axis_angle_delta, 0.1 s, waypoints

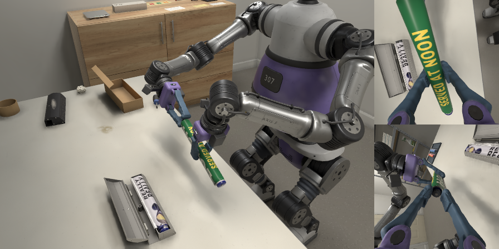R 616 146 195, 0 94 -34, 22 -33 -92, 20. L 617 255 143, 12 -34 -93, -99 -5 -11, 15. Camera 929 844 669, -35 -76 -54, -90 44 -3

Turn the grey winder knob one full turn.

right position: 0.0 -0.1 0.0; gripper: 0.0
left position: -0.1 -0.1 0.0; rotation: 0.95 0.22 -0.22 0.2; gripper: 0.0
